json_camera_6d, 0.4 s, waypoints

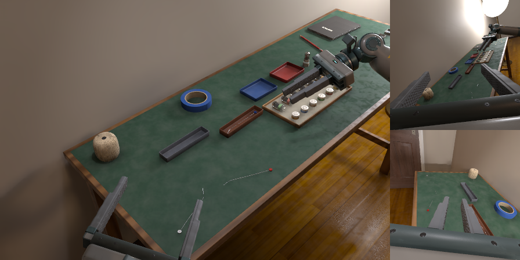R 276 -101 1076, -86 52 4, -34 -62 70, 30. L -62 118 655, 23 -58 78, 96 28 -8, 128. Camera 801, -5 -77 -64
{"right": {"position": [0.276, -0.101, 1.076], "rotation": [-0.388, -0.589, -0.709, -0.344, -0.621, 0.704], "gripper": 0.030}, "left": {"position": [-0.062, 0.118, 0.655], "rotation": [0.177, -0.767, -0.617, 0.956, 0.283, -0.077], "gripper": 0.128}}

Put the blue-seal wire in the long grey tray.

{"right": {"position": [0.163, -0.076, 1.137], "rotation": [-0.510, -0.231, -0.828, -0.648, -0.530, 0.547], "gripper": 0.030}, "left": {"position": [-0.063, 0.119, 0.655], "rotation": [0.177, -0.765, -0.619, 0.956, 0.283, -0.077], "gripper": 0.128}}
